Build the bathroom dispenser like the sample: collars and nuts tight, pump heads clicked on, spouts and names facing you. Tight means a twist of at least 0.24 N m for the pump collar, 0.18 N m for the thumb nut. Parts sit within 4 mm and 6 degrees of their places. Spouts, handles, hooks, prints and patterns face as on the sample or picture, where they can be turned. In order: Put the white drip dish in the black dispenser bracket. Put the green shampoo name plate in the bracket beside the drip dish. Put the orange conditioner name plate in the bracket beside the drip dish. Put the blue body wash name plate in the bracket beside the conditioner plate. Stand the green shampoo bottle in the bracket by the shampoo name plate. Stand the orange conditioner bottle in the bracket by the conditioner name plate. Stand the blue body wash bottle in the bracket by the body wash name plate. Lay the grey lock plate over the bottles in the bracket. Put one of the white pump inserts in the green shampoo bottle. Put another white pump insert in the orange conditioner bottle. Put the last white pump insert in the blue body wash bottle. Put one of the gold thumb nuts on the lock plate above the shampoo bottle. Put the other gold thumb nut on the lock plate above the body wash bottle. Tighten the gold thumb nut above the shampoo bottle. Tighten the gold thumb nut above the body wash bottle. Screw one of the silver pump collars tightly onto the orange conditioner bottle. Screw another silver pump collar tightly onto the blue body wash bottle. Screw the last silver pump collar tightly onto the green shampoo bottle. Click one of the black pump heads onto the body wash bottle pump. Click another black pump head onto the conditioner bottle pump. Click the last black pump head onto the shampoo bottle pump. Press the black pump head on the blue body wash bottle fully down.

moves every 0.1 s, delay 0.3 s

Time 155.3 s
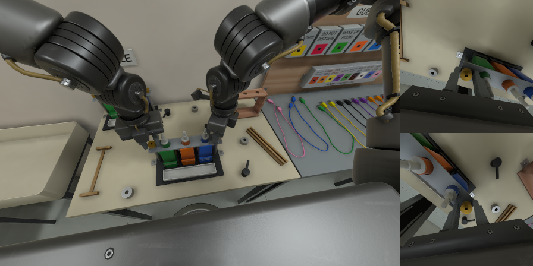C554 R515597314500600500527500596031e569497324 L460597306500600500594500535030e406497299

R501500500500436500500 L501500500500436500500
R500500500500436500500 L500500500500437500500e501498499
R500500500500437500500 L500500500500437500500
R499500500500437500500e500499500 L500500500500436500500
R500500500500439500500 L500500500500439500500
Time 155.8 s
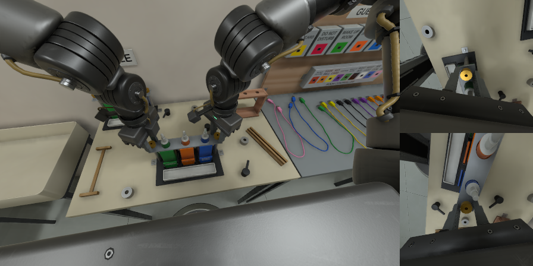C554 R515597314500600500430500571031e569497324 L460597306500600500517500599030e406497299

R500499500500448500500 L500500499500449500500
R500500499500463500491 L500500499500463500492e501498499
R500500500500489500500 L500500500500489500500
R500500500500515500500 L500499500500515500500
R500500500500539500500e500498499 L500499500500539500500
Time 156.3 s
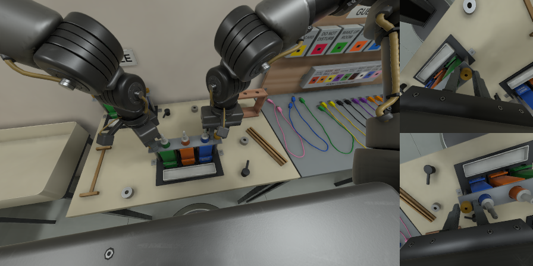C554 R515597314500600500402500481031e569498325 L460597306500600500427500568030e406497299

R500500500500555500500 L500499500500554500500
R500500500500562500500 L500499500500562500500e501499500
R500500500500561500500 L500499500500561500497
R500500500500548500500e499498499 L500499500500548500500
R500500500500533500500 L500499500500533500500
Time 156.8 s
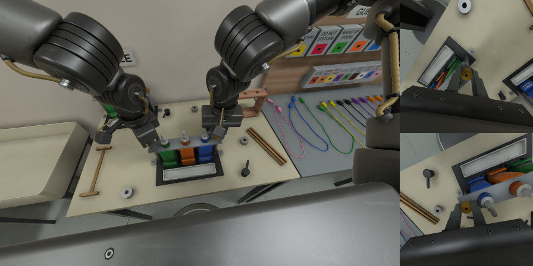C554 R515597314500600500400500508024e569498324 L460597306500600500448500585025e406496299

R500500500500524500500 L500499500500524500500
R500499500500521500500 L500499500500521500500
R500499500500521500500 L500499500500521500500
R500499500500523500500 L500499500500524500500e501498498
R500500500500536500500 L500499500500536500500
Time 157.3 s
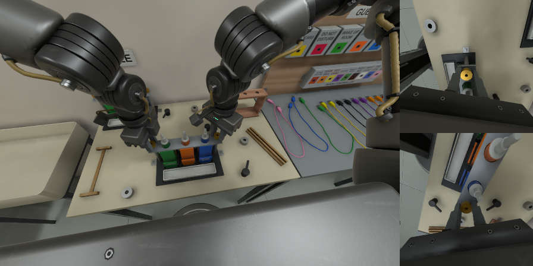C554 R515597314500600500431500572024e569498324 L460597306500600500518500598024e406497299

R500500500500551500500e499498499 L500499500500551500500
R500500500500561500500 L500499500500560500500
R500500500500563500500 L500499500500563500500e500499500
R500500500500563500500 L500499500500563500500
R500500500500564500500e500499499 L500499500500564500500e500499499
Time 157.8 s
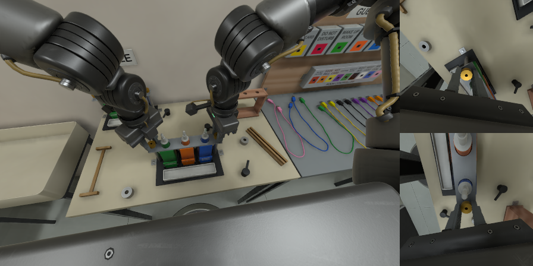C554 R515597314500600500476500597024e569498324 L460597306500600500565500576024e406497299

R500500500500564500500 L500499500500564500500
R500500500500563500500 L500499500500563500500e500499499
R500500500500563500500 L500499500500563500500
R500500500500564500500e499498499 L500499500500564500500e500499499
R500500500500563500500 L500499500500563500500
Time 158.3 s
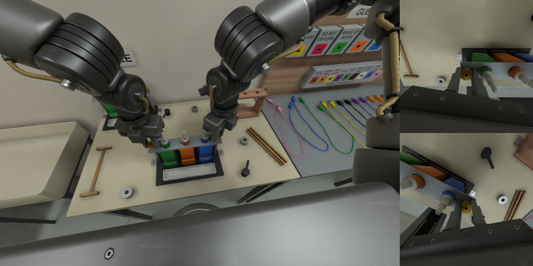C554 R515597314500600500572500570024e569497324 L460597306500600500599500483024e406497299

R500500500500563500500 L500499500500563500500e500499500
R500500500500563500500 L500499500499563500500
R500500500500564500500e500499499 L500499500499564500500e500499499
R500500500500564500500 L500500500499564500500
R500500500500564500500 L500500500500564499500
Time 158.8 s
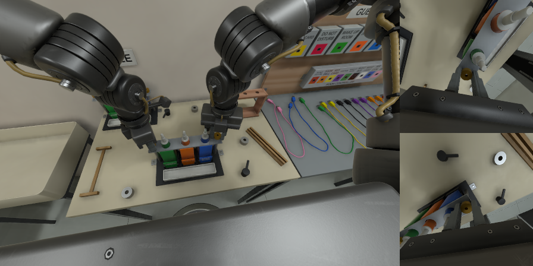C554 R515597314500600500597500474024e569497324 L460597306500600500536500407024e406497300

R500500500500564500500e500499500 L500500500500564499500e499500500
R500500500500564500500 L500500500500564500500
R500500500500563500500 L500500500500563500500
R500500500499561500500e500499499 L500500500500561500500
R500500500499551500500 L500500500500552500500
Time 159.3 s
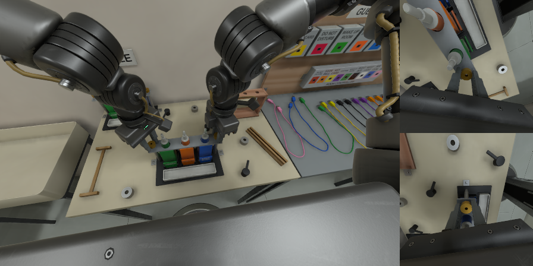C554 R515597314500600500526500403024e569498324 L460597306500600500437500422024e406498300

R500499500500539500500 L500499500500539500500
R500499500500523500500 L500499500500523500500e501498499
hold
hold
hold
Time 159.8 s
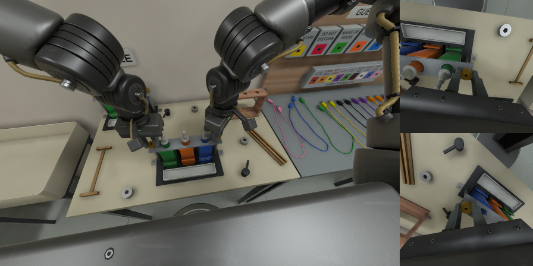C554 R515597314500600500441500419023e569497324 L460597306500600500400500501024e406498300

hold
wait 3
R500498500500489500507 L500498500500489500506
R500498500500476500500 L500498500500477500500
R500498500500460500500 L500498500500461500500
R500500500500449500500e500499499 L500499499500450500500e501498498
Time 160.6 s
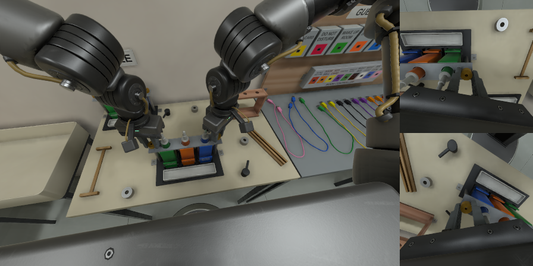C554 R515597314500600500435500424023e569497324 L460597306500600500400500509024e406498300

R500501500500442500500 L500501500500443500500
R500500500500440500500 L500500500500442500500
R500499499500439500500e501499500 L500500500500441500500e501499500
R500500500500439500500 L500500500500441500500
R500500500500440500500 L500500500500442500500
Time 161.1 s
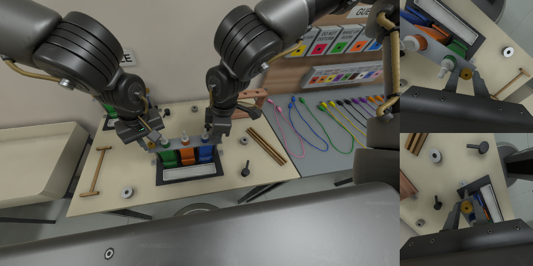C554 R515597314500600500502500400030e569497324 L460597306500600500419500441030e406497299

R500500500500440501500e501500499 L500500500500441500500e500499499
R500500500500440501500 L500500500500441500500
R501500500501440500500 L500500499500442500500
R500500499501439500500e499500500 L500499499500441500500
R500500500500440500500 L500500500500441500500
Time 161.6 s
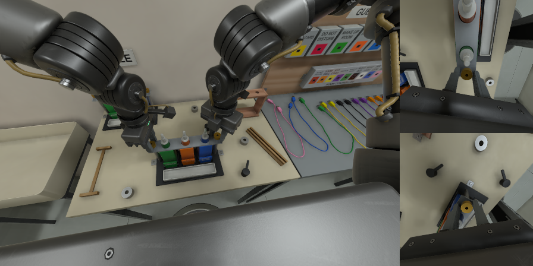C554 R515597314500600500585500447030e569497324 L460597306500600500503500400030e406497299

R500500500500440500500 L500500500500442500500e502497499
R500500500500440500500 L500500500500442500500
R500500500500440500500e500498499 L500499500500442501500
R500500500500440500500 L500500500500441500500
R500499500500440500500 L500500500500441500500
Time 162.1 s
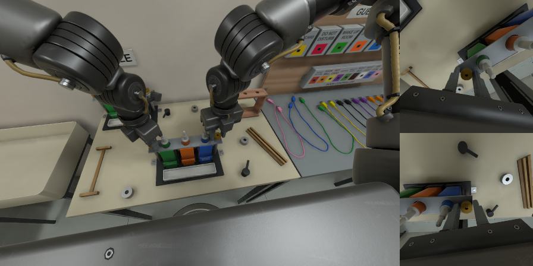C554 R515597314500600500591500542030e569498324 L460597306500600500583500445030e406497299

R500499500500439500500e501499500 L500500500500441500500e501498500
R500500500500439500500 L500500500500441500500
R500500500500442500500 L500500500500443501500
R500500499500451500500 L500500499500452500500
R500500500500465500490e501499499 L500500500500466500490
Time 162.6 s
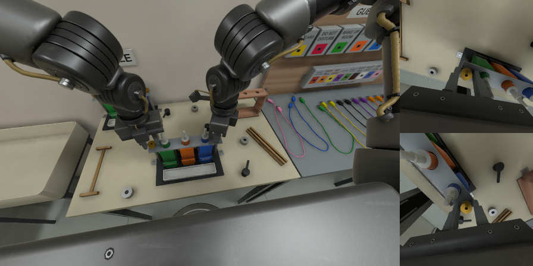C554 R515597314500600500515500599030e569498324 L460597306500600500593500537030e406497299

R500500500500489500500 L500500500500489500500
R500500500500513500500 L500500500500512500500e502497499
R500500500500536500500 L500499500500534500500
R500500500500550501500 L500499500500547500500
R500500500500557500500e501499499 L500499500500554500500
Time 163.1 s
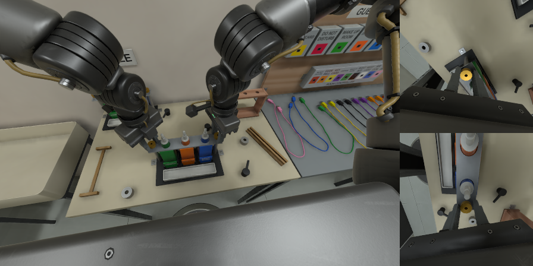C554 R515597314500600500461500592025e569497324 L460597306500600500561500580025e406497299

R500500500500558500495 L500499500500555500495
R500500500500558500500 L500499500500555500500e500499499
R500500500500558500500 L500499500500555500500
R500500500500558500500e499498499 L500499500500554500500
R500500500500558500500 L500499500500554500500
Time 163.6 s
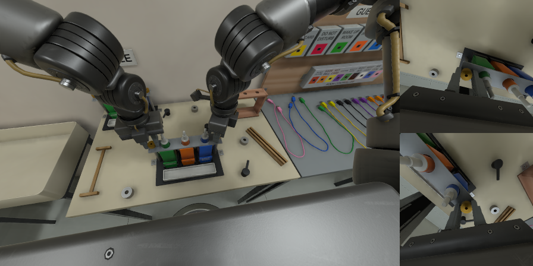C554 R515597314500600500542500591024e569497324 L460597306500600500599500513025e406497299

R500500500500558500500 L500499500500555500500e500499499
R500500500500557500500 L500499500500555500500
R500500500500552500500 L500499500500550500500
R500500500500547500500e499498500 L499499500500545500500e499499500
R500500500500543500500 L499499500500542500500
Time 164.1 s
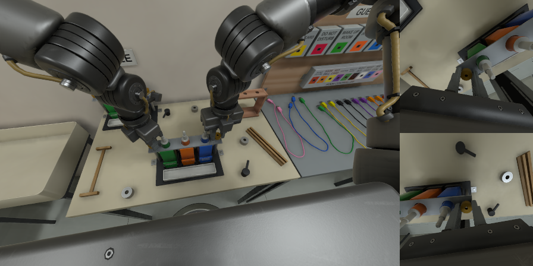C554 R515597314500600500598500519024e569497324 L460597306500600500572500431025e406497300

R500500500500541500500 L499499500500542500500
R500500500499541500500 L499499500499541500500e500499499
R500500500499541500500 L499499500499541500500
R500500500500542500500e500499499 L499499500500541500500
R500500500500541500500 L499499500500541500500
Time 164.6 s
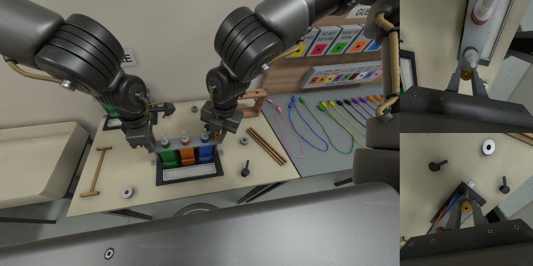C554 R515597314500600500585500447024e569497324 L460597306500600500507500400025e406498300

R500500500500541500500 L499499500500541500500
R500500500500541500500 L499499501500541500500e500499499
R500500500500541500500 L499499501500541500500
R500500500500541500500e499497498 L499499501500541500500
R500500500500541500500 L499499501500541500500
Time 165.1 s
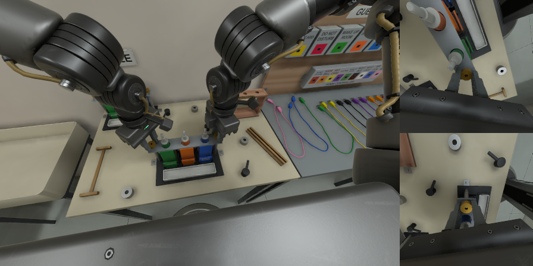C554 R515597314500600500533500406024e569497324 L460597306500600500443500418025e406498300

R500500500500538500500 L500499501500539500500
R500500500500526500500 L500499501500526500500
R500500500500512500500 L500499501500512500500
hold
hold
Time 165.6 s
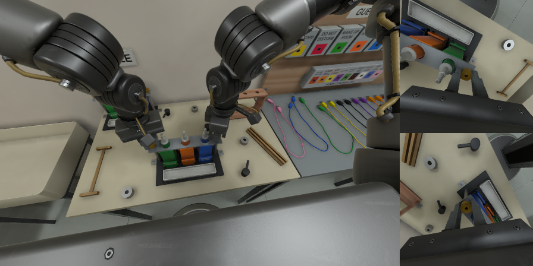C554 R515597314500600500469500405024e569497324 L460597306500600500405500470025e406498300

hold
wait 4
R500501500500490500510 L500499501500489500510e502496498
R500501500500478500506 L500499500500478500506
R500501500500463500500 L500499500500463500500
R500500500500453500500e500499499 L500500500500452500500
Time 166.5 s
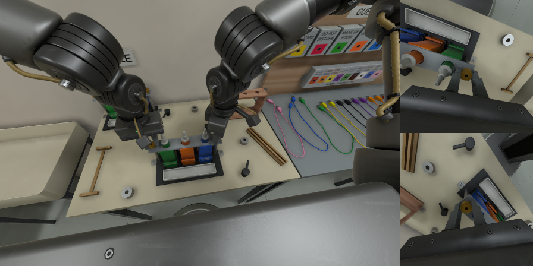C554 R515597314500600500464500407024e569497324 L460597306500600500403500474025e405498300

R500499500500447500500 L500500500500446500500
R500499500500446500500 L500500500500445500500e502498499
R500500500500446500500 L500500499500446500500
R500500500500445500500e499499500 L500500500500445500500
R500500500500445500500 L500500500500445500500
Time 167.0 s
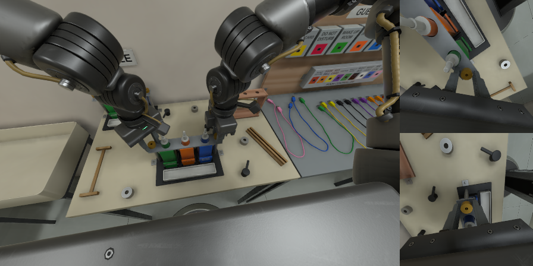C554 R515597314500600500531500405030e569497324 L460597306500600500441500419031e406498300

R500499500500447500500 L500500500500447500500
R500500500500455500500 L500500499500455500500e501499499
R500500500501468500490 L500500500500469500490
R500500500501498500500 L500500500500498500500
R500499500500524500500e499497498 L500500500500524500500
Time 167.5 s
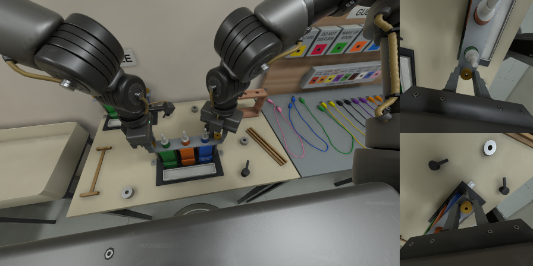C554 R515598314500600500593500464030e569498325 L460597306500600500525500403031e406498300

R500499500500541500500 L500500500500541500500
R500499500500545500500 L500500500500545500500
R500499500500546500495 L500500500500546500495e500499499
R500499500500544500500 L500500500500544500500
R500499500500535500500 L500500500500535500500
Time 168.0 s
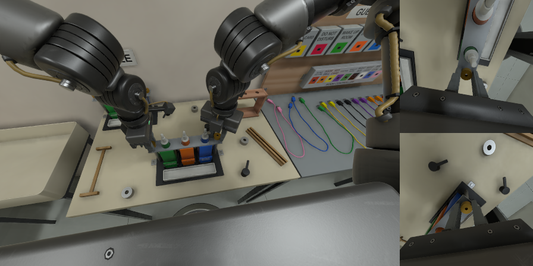C554 R515598314500600500585500448025e569497324 L460597306500600500508500400025e406497300

R499499500500524500500e500498499 L500500500500524500500
R499499500500517500500 L500500500500517500500
R499499500500515500500 L500500500500515500500
R499499500500515500500 L500500500500515500500
R499499500500517500500 L500500500500517500500
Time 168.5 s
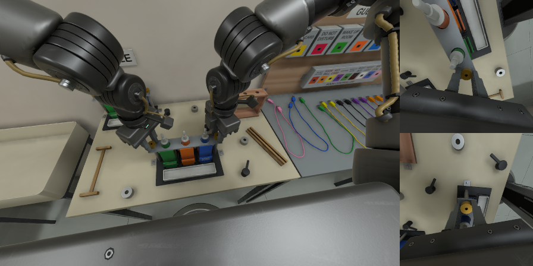C554 R515597314500600500543500410025e569498324 L460597306500600500452500412024e406497300

R499499500500526500500 L500500500500526500500e501498500
R499499500500536500500e500498499 L500500500500536500500
R499499500500544500500 L500500500500544500500
R499499500500543500500 L500500500500543500500
R499499500500529500500 L500500500500529500500
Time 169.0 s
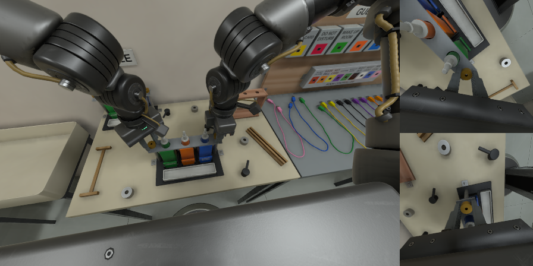C554 R515598314500600500511500401025e569498324 L460597306500600500426500433024e406498300

hold
hold
R499499500500500500500
L500500500500500500500
hold
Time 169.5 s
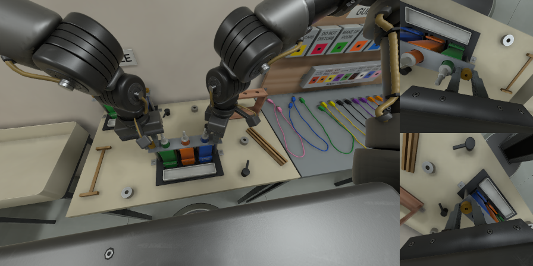C554 R515597314500600500464500407025e569498324 L460597306500600500403500474024e405498300

R500499500500494500510 L500500500500495500510
R500499500500484500506e500497499 L500500500500485500506
R500499500500470500500 L500500500500470500500e502497499
R500500500500456500500 L500500500500456500500
R500501500500447500500 L500500500500447500500
R500500500500443500500e501500500 L500499500500444500500
R500500500500443500500 L500500500500443500500
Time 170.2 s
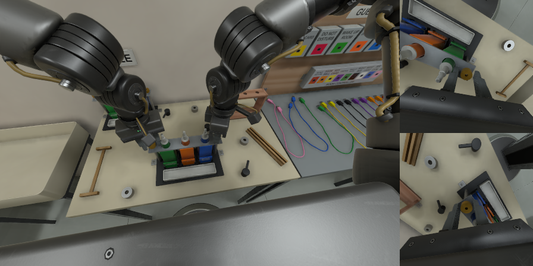C554 R515597314500600500482500402031e569497324 L460597306500600500410500457034e406498300

R500500500500443500500 L500500500500443500500e501497499
R500500500500443500500 L500500499500443500500
R500500500500443500500e500498499 L500499500500444500500
R500500500500443500500 L500500500500443500500
R500500500500442500500 L500500500500443500500e501499499
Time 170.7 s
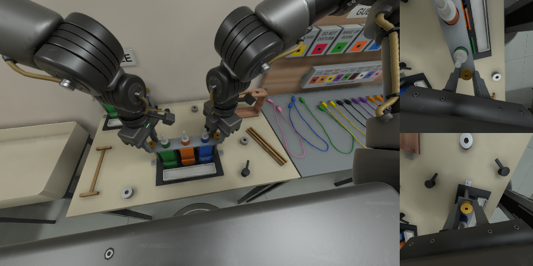C554 R515597314500600500566500425031e569498324 L460597306500600500478500402030e406498300

R500499500500443500500 L500500499500443500500
R500500500500442500500 L500500500500443500500
R500500500500443500500e500499499 L500500500500443500500e501499500
R500500500500443500500 L500500500500443500500
R500499500500449501500 L500499500500449500500
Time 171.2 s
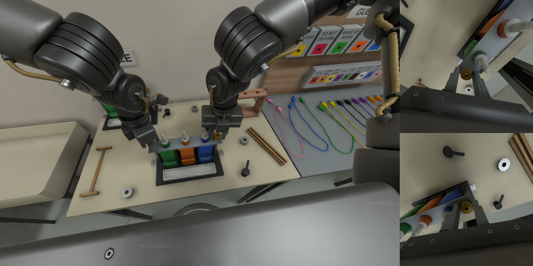C554 R515597314500600500600500509031e569498324 L460597306500600500565500424030e406497299

R500500499500459501500 L500499499500459500500
R500500500500482500490 L500500500500482501490
R500500500500511500500e498497499 L500500500500511501500e502498500
R500500500500534500500 L500500500500534500500
R500500500500545500500 L500500500500544499500
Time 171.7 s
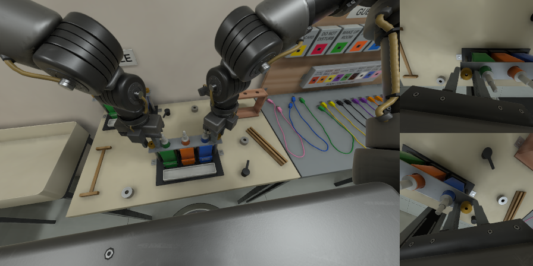C554 R515597314500600500559500581031e569498325 L460597306500600500600500499030e406497299

R500500500500546500500 L500500500500546500500e499499499
R500500500500546500496 L500500500500546500496
R500500500500546500500e499498498 L500500500500546500500
R500500500500546500500 L500500500500546500500
R500500500500546500500 L500500500500546500500
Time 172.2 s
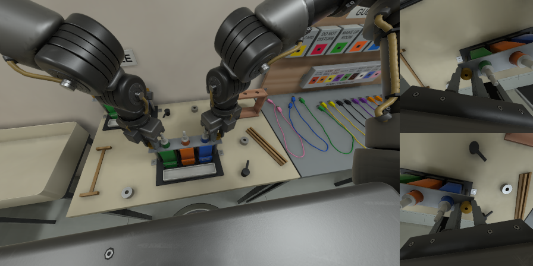C554 R515598314500600500588500548024e569498325 L460597306500600500590500457024e406497300

R500500500500546500500 L500500500500546500500e500499500
R500500500500546500500 L500500500500546500500
R500500500500545500500 L500500500500545500500
R500500500500545500500e499498499 L500500500500546500500
R500500500500545500500 L500500500500546500500
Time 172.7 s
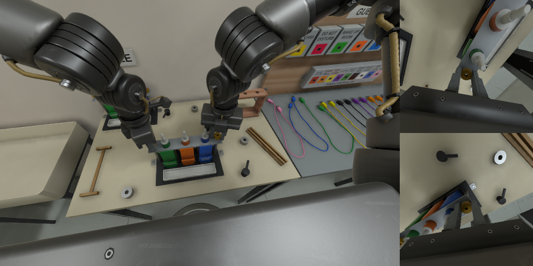C554 R515597314500600500597500475024e569498324 L460597306500600500536500407024e406497300

R500500500500540500500 L500500500500540500500e500498499
R500500500500500500500 L500500500500500500500
hold
hold
hold
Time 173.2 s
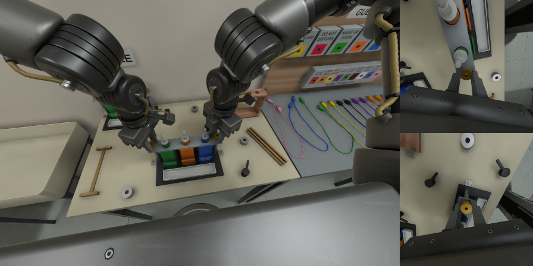C554 R515598314500600500556501417024e569498324 L460597306500600500465500406023e406498300

hold
R500500500500504500505 L500500500500502500496
R500500500500522500500 L500500500500516500500
R500500500500539500500e499498499 L500500500500530500500
R500500500500535500500 L500500500500527500500
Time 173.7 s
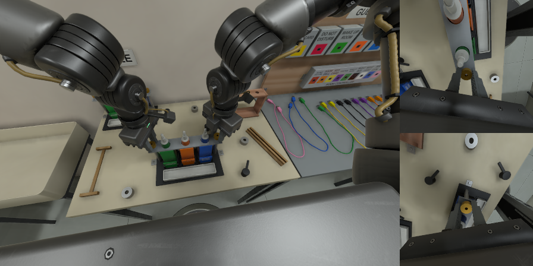C554 R515598314500600500566500425024e569498325 L460597306500600500476500403023e406498300

R500500500500518500500 L500500500500514500500
hold
hold
L500500500500502500500
hold
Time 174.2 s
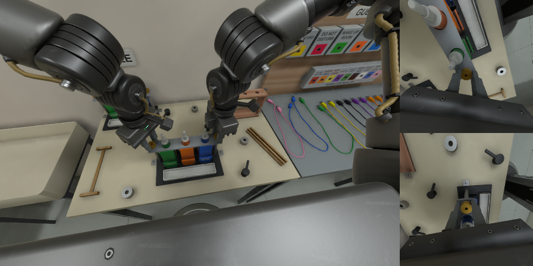C554 R515598314500600501531501405024e569498324 L460597306500600500451500413023e406498300

hold
L500500500500501500510
L500500500500501500507
hold
hold
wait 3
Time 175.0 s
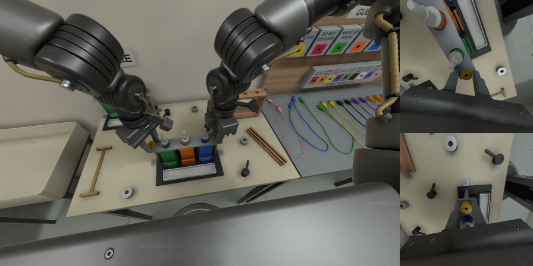C554 R515598314500600501531501405024e569498324 L460597306500600500450500414030e406498300

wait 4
L500501500
hold
hold
hold
R500500500500489500510
R500500500500477500507
R500500500500460500500
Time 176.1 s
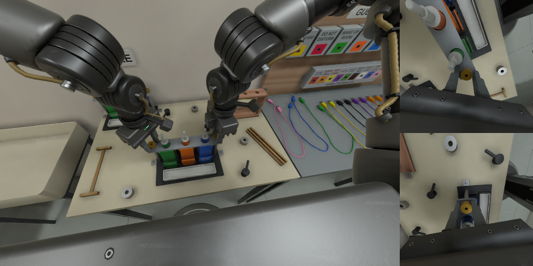C554 R515598314500600501531501405024e569498324 L460597306500600500449500414030e406498300

R500500500500450500500e500499499
R500500500500443500500
R500500500500442500500
R500500500501441500500e500500500
R500500500501441500500
